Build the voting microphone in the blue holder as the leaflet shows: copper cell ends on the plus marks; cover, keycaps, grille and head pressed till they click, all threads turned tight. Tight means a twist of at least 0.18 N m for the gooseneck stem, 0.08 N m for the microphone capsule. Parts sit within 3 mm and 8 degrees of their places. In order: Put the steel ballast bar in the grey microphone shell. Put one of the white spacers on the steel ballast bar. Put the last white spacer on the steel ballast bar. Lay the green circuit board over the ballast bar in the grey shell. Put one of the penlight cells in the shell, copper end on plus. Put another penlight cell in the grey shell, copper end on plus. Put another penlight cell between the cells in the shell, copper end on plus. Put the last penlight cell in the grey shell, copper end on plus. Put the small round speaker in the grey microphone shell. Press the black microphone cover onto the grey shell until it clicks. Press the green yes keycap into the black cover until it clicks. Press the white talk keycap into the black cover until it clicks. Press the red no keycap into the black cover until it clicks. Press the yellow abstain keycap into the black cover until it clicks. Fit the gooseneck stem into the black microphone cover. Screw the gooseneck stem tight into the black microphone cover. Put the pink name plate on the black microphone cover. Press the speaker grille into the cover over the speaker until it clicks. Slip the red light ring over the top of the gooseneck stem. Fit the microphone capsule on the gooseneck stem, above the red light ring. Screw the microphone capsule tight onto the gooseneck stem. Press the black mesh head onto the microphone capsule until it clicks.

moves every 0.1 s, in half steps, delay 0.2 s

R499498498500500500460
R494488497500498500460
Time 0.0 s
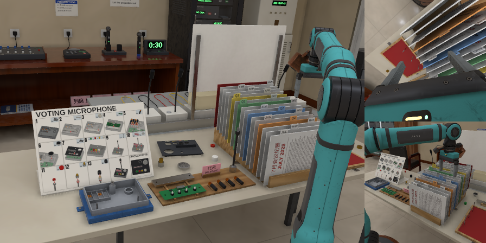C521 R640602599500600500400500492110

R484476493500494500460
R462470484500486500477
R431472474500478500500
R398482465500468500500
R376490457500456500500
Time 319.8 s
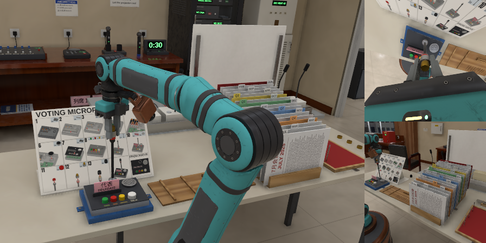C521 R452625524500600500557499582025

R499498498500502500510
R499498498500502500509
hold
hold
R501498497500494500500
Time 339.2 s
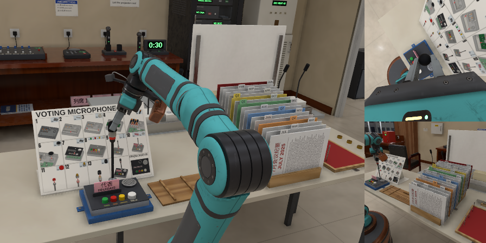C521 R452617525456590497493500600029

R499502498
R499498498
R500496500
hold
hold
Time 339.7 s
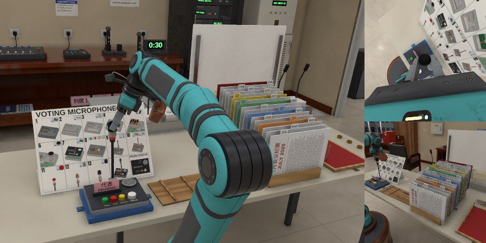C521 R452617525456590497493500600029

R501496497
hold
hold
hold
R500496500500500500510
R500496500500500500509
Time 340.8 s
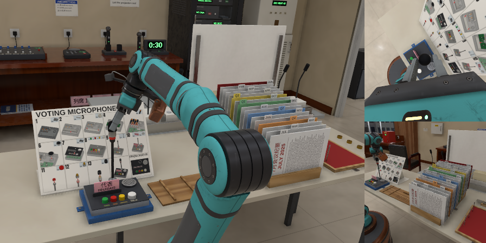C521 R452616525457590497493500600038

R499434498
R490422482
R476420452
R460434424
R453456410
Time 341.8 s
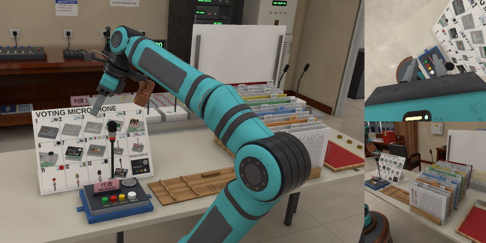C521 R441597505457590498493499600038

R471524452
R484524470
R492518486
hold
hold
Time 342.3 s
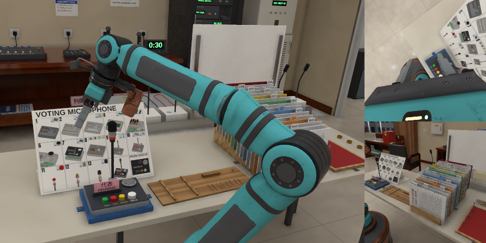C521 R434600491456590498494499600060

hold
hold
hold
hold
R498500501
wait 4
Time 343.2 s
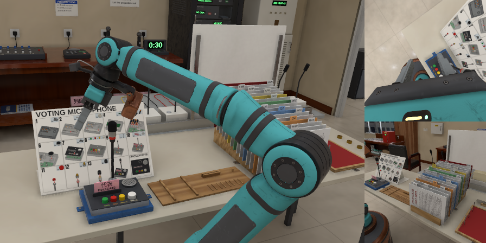C521 R434601491456590497493500600060

hold
hold
hold
hold
hold
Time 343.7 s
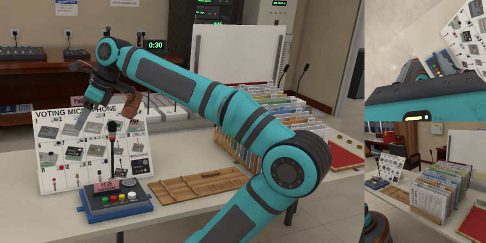C521 R434601491456590497493500600060

hold
hold
hold
hold
hold
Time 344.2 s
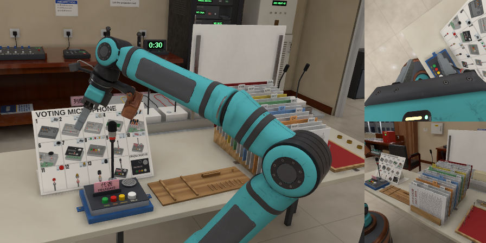C521 R434601491456590497493500600060

done
